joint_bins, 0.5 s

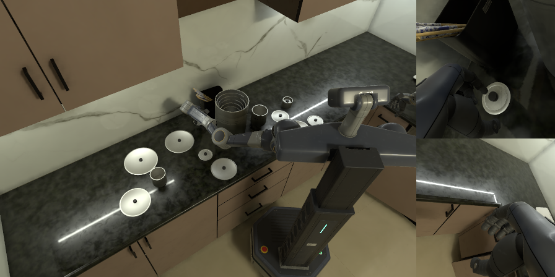R joints 86 74 -47 108 77 -99 10, 398 -411 280, 0 0 -100, 100 0 0, 48, tips 15 15 124, 21 79 125, 4 79 125, -13 80 122, -27 81 109. L joints 68 72 -61 26 89 -67 -62, 502 650 50, 0 0 -100, -99 15 0, 29, tips 15 -16 125, 15 -77 126, 7 -43 74, -10 -40 66, -21 -39 60. Torso joints 562. Base. Camera -715 473 1321, 64 6 -77, 7 -100 -2

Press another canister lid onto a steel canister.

128 128 128 128 128 128 128 129 128 128 128 128 128 128 128 128 128 128 128 128 128 128 128 103 131 137 87 133 137 107 43 128 124 128 128 133 128 128 128 128 128 128 128 128 128 128 128 128 128 128
